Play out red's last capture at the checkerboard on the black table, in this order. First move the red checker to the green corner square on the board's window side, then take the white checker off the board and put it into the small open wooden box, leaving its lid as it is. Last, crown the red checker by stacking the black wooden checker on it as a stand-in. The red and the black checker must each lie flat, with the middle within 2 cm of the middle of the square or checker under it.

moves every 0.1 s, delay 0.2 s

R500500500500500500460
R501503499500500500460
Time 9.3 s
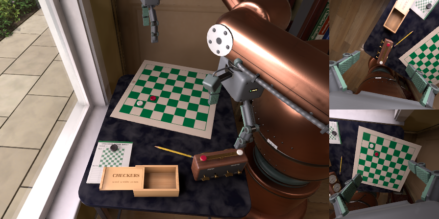C547 R488601453500600500472500596138e557561503 L542602336500600500472500596138e590553266

R501509497500499500460e497507503
R501521494500498500460e496511505
R501533491500497500460
R501545488500496500460
R502552485500495500460
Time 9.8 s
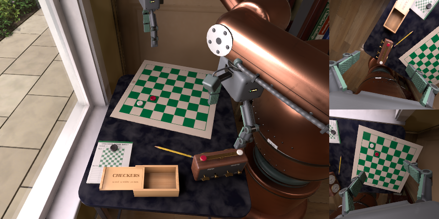C547 R488607451500600500470500595108e556564504 L542602336500600500472500596138e590553266

R502557484500495500460 L501499500
R502559484499495500460e495510502
R502560484499495500500e494508500
R502559484499495501500e493506498
R502559485499496501500
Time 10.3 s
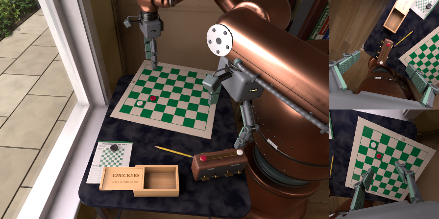C547 R488630445501600501464500593067e554568505 L542602336500600500472500596138e590553266

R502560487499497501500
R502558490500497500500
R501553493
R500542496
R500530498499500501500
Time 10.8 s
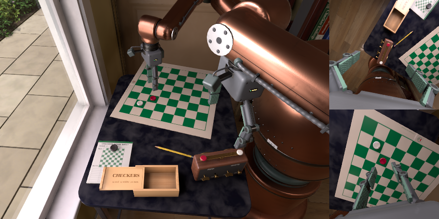C547 R489659439501600501458499591049e548573503 L542602336500600500472500596138e590553266

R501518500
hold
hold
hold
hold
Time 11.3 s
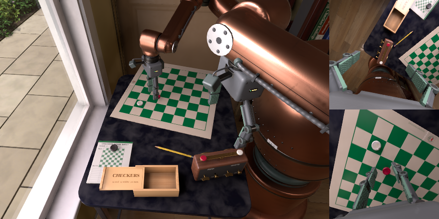C547 R489667438500600500458500591049e546575502 L542602336500600500472500596138e590553266

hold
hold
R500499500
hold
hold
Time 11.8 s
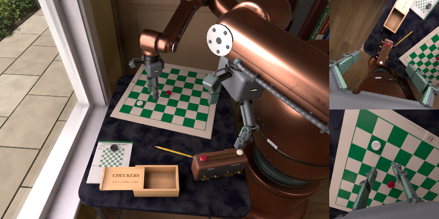C547 R489667439500600500458500591049e547575502 L542602336500600500472500596138e590553266

R505499502
R510499505
R520498510e516502514
R528499515
R537500519
R540503521
R535509518
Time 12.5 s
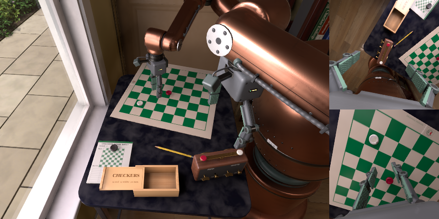C547 R495667442500600500458500591049e551576507 L542602336500600500472500596138e590553266

R525514513
R513516507
R505514503
hold
R501503500
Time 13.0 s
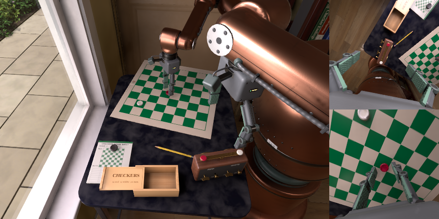C547 R508671449499600500458500591049e562582517 L542602336500600500472500596138e590553266

hold
R500500500500500500472
R500500500
hold
hold
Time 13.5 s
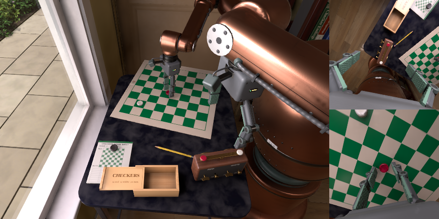C547 R508673449500600500458500591046e562583517 L542602336500600500472500596138e590553266

hold
hold
hold
hold
R500499500
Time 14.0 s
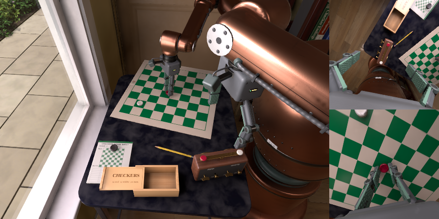C547 R508673449500600500458500591029e562583517 L542602336500600500472500596138e590553266

R500493500
R500486500
R500481500
R500481499
R501487500
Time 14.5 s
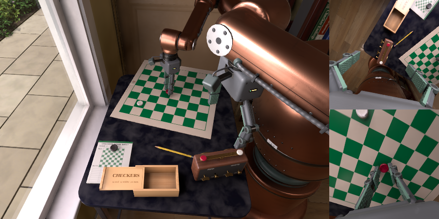C547 R508670449500600500458500591029e563583517 L542602336500600500472500596138e590553266

hold
hold
hold
R494499496
R486499492
R473500485e474484479
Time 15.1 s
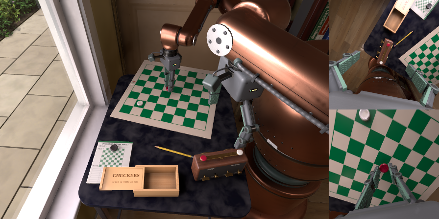C547 R508666449500600500458500591029e563582517 L542602336500600500472500596138e590553266

R462500479e466478470
R452499473
R447499470
R444500469
R443500469
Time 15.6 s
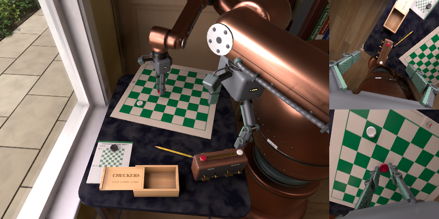C547 R494666441501600500458500591029e548574503 L542602336500600500472500596138e590553266

R443500468e461496451
R444501469e463500450
R448505471e466505452
R454510475e471510458
R471515484
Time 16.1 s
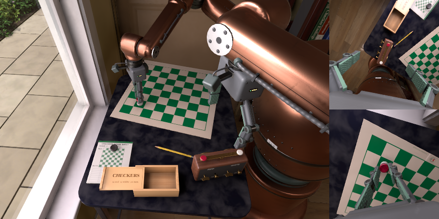C547 R468667426501600500458500591029e530573481 L542602336500600500472500596138e590553266

R486516493
R497513499
R500507501
R500503501
R500502500500500500515
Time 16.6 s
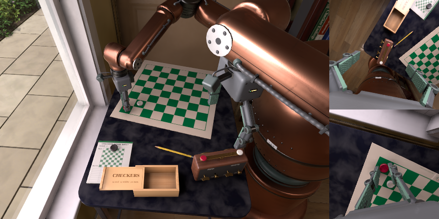C547 R458673421500600500458500591029e525576473 L542602336500600500472500596138e590554266

hold
hold
hold
hold
hold
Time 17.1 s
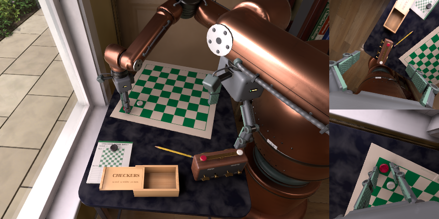C547 R458674421500600500458500591044e524577473 L542602336500600500472500596138e590554266

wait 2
R501493500500500500506
R503488501
R512482506
R523482513
R532486518e522488530
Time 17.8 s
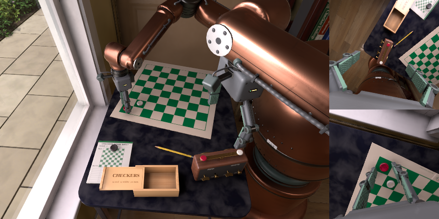C547 R459670421500600500458500591050e526575475 L542602336500600500472500596138e590554266

R536493520e524489531
R531498516e519494525
R522500512
R512501506
hold
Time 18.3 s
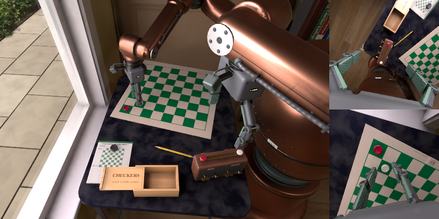C547 R473667429499600500458500591050e535572487 L542602336500600500472500596138e590553266

hold
R500499500
hold
R500500500500500500494
R500506500
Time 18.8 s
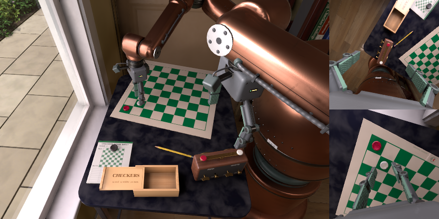C547 R474667430500600500458500591050e535572488 L542602336500600500472500596138e590553266

R500512500
R500517501
R501516501
R501511500
hold
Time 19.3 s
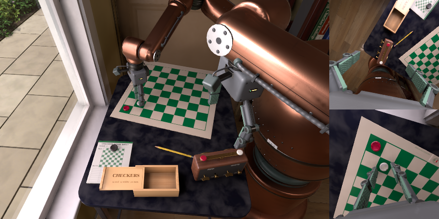C547 R474672430500600500458500591044e534574488 L542602336500600500472500596138e590553266

hold
R500499500500500500477
hold
hold
hold
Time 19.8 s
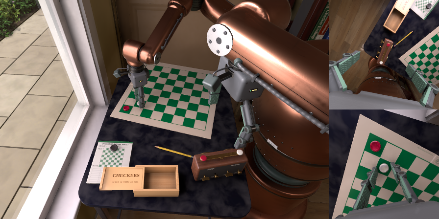C547 R474673430500600500458500591040e534574488 L542602336500600500472500596138e590553266

hold
hold
hold
hold
R501499500
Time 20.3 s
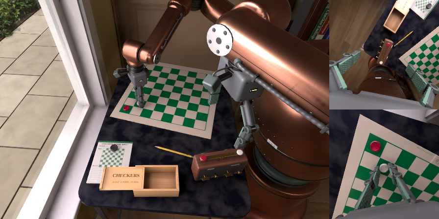C547 R474673430500600500458500591029e534574488 L542602336500600500472500596138e590553266

R501493500
R500486501
R500481500
R500481500
R501487500
R500493500
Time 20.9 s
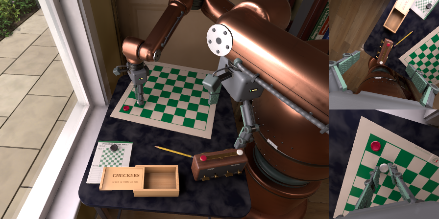C547 R474670430500600500458500591029e535573488 L542602336500600500472500596138e590553266

hold
hold
R501500500
R501500499
R502499494500499500500e498497495
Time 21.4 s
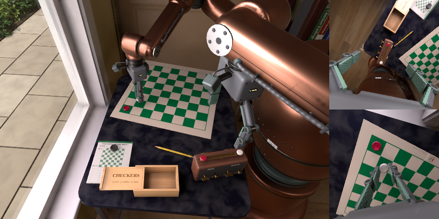C547 R474666430500600500458500591029e535572489 L542602336500600500472500596138e590553266

R504498486500497500500e497494491
R507496473500493500500
R511495461500490500500
R513494450500486500500
R515494443500483500500e485492467
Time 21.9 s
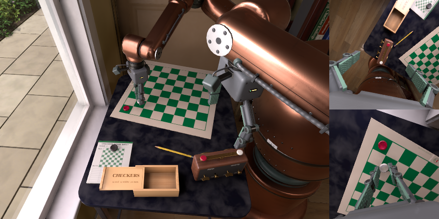C547 R475666424500600500453500589029e534571486 L542602336500600500472500596138e590554266

R516493440500481500500e485491463
R517493439499481500500e486491461
R516493439499481500500
R516493439499481500500
R516493439500480500500e488497457
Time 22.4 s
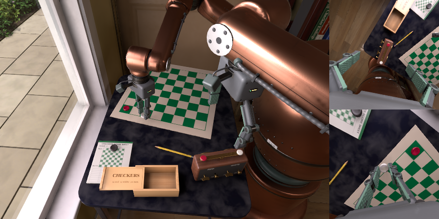C547 R483663396500600500430500571029e527567468 L542602336500600500472500596138e590553266

R516493439500480500500e490497456
R516493440499480500500e491498453
R516493440499481500500e493500455
R516493440499481500500e494502453
R516493439500481500500e496504452
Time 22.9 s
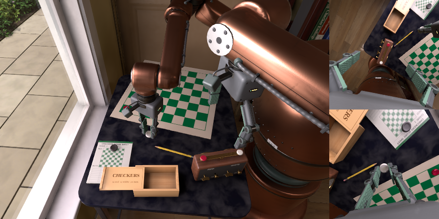C547 R490660368500600500411500547029e522566447 L542602336500600500472500596138e590553266

R517493439499481500500e498504450
R517494440499481500500
R515494444499483500500
R513494450499486500500
R510495462500490501500
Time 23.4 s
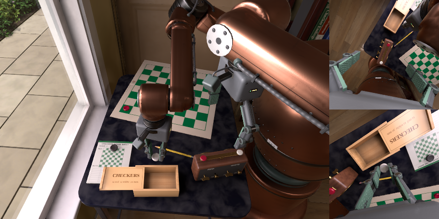C547 R497657342501600500402500519029e521569425 L542602336500600500472500596138e590553266

R507496474499494501500e503502476
R504498487e503499489
R501499495499499500500
hold
hold
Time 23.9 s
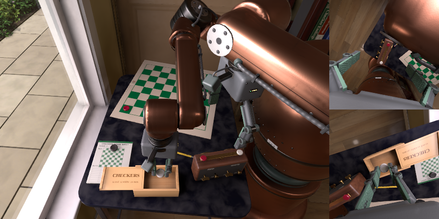C547 R500656330500600500400500509029e523570415 L542602336500600500472500596138e590553266

hold
R501503500
R500509500
R500520500
R500528500
R501533500e495514495
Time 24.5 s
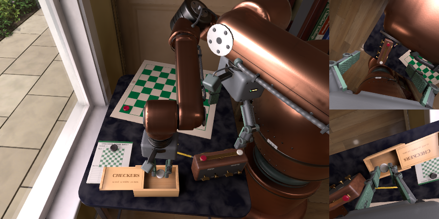C547 R500658330500600500400500509029e522572415 L542602336500600500472500596138e590553266

R500532500e496513494
R500526499
R501518500
R501511500
R500506501
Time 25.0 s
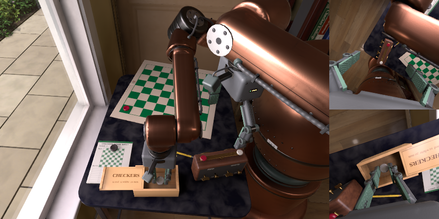C547 R500670330500600500400500509029e521577413 L542602336500600500472500596138e590553266

R500503500
R500501500500500500510
R500501500500500500509
hold
hold
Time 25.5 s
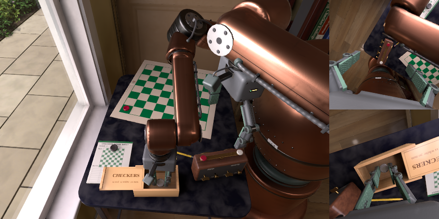C547 R500673330500600500400500509029e520578413 L542602336500600500472500596138e590553266

hold
hold
hold
R501492500
R500483501
R499467501
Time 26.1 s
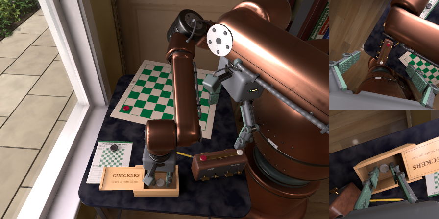C547 R500673330500600500400500509038e520578413 L542602336500600500472500596138e590553266

R495457505e506480507
R483455513e504481513
R469462525500500500512e500487519
R457480534e495498524
R451497539e492508524
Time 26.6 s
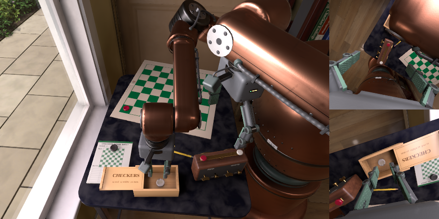C547 R495657334500600500400500509038e522572418 L542602336500600500472500596138e590554266

R449512540e490515522
R449517540
R450519541
R450519540
R452518538e492520510
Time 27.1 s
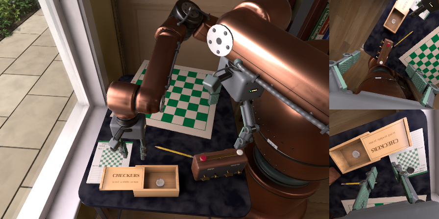C547 R473660351501600499400501509050e517578428 L542602336500600500472500596138e590553266

R457516534e493517503
R467512526
R477508518
R488504509
hold
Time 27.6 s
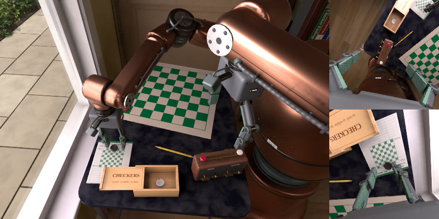C547 R455666365501600499400501509050e514586430 L542602336500600500472500596138e590553266

hold
hold
R500505499501500500494
R499511498
R499516498
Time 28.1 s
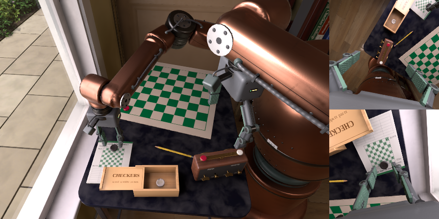C547 R453667366500600500400500509050e514586430 L542602336500600500472500596138e590553266

R500515499
R500509500
hold
hold
R500499500500500500478
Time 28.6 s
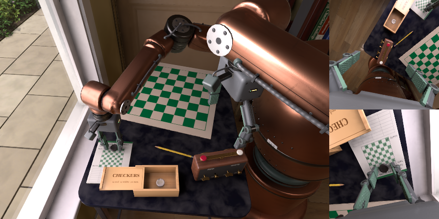C547 R453672365500600500400500509044e513590429 L542602336500600500472500596138e590553266

hold
R501499500
hold
hold
hold
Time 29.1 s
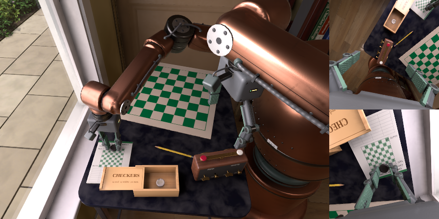C547 R453672365500600500400500509030e513590429 L542602336500600500472500596138e590553266

hold
hold
R500499501500500500504
R500493500
R500486500
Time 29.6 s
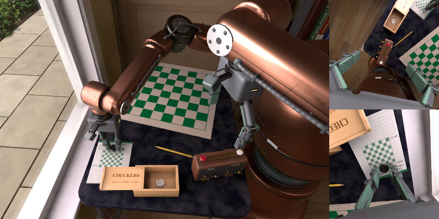C547 R453672365500600500400500509029e513590429 L542602336500600500472500596138e590553266

R500481500
R500481500
R500486501
hold
R501498500
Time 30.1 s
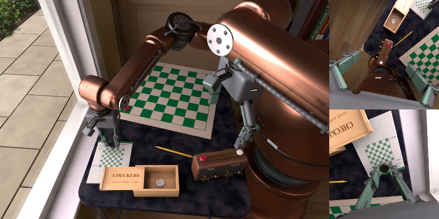C547 R453666365500600500400500509029e514587429 L542602336500600500472500596138e590553266

hold
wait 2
R501499507e502494507
R502499515
R503498530
R505498542
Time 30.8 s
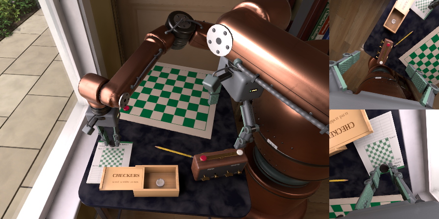C547 R453665367500600501400500509029e514585431 L542602336500600500472500596138e590553266

R506498554e505490552
R507498560e509489556
R507498563e512490556
R507498564e514492554
R507499564e516494553
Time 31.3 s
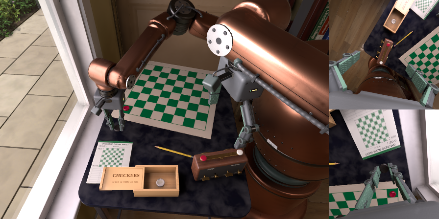C547 R455665390500600500400500509029e517581453 L542602336500600500472500596138e590554266

R507500563e516498550
R507504558e517500544 Le500499500
R506509550e515502535
R504514533500500500500
R502516516
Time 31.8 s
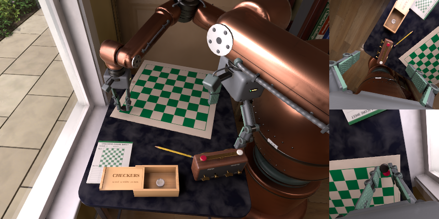C547 R458666417500600500400500509029e524580475 L542602336500600500472500596138e590553266

R500512504
R501507500
hold
R500502500500500500515
R500501500
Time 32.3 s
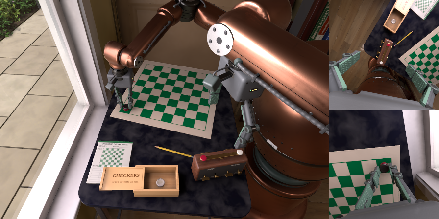C547 R458671421500600500400500509029e524582477 L542602336500600500472500596138e590554266

hold
hold
hold
hold
R501493500500500500516
R501485500500500500540
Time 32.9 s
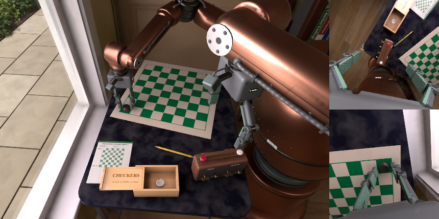C547 R458671421500600500400500509044e524582477 L542602336500600500472500596138e590554266

R504471500500500500540
R509460501500500500540e509483505
R518452502500500500540e515477510
R527450503500500500540e519478516
R533454503500500500540e521482520
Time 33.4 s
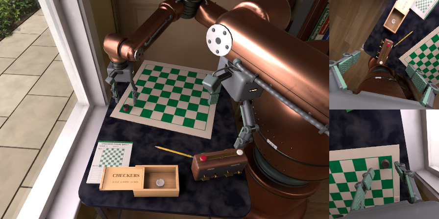C547 R460661421500600500400500509072e526579479 L542602336500600500472500596138e590554266

R533461504500500500540e520485519
R526470503500500499540e515490514
R519479502500500499534e510492508
R510489501e504498504
Re501499501
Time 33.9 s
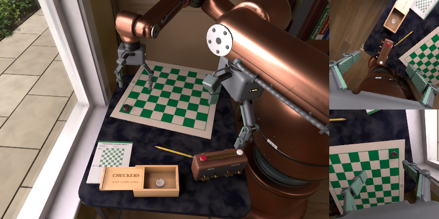C547 R474642423499600500400499509121e536570488 L542602336500600500472500596138e590554266

R502499500
hold
hold
hold
hold
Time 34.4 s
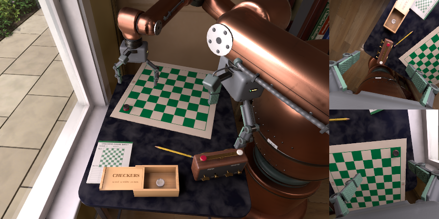C547 R475641423500600500400500509137e536570488 L542602336500600500472500596138e590553266

hold
hold
hold
hold
hold
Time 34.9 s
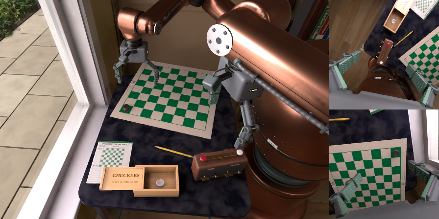C547 R475641423500600500400500509137e536570488 L542602336500600500472500596138e590553266

hold
hold
hold
hold
hold
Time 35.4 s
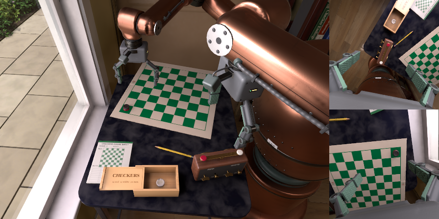C547 R475641423500600500400500509137e536570488 L542602336500600500472500596138e590553266

done
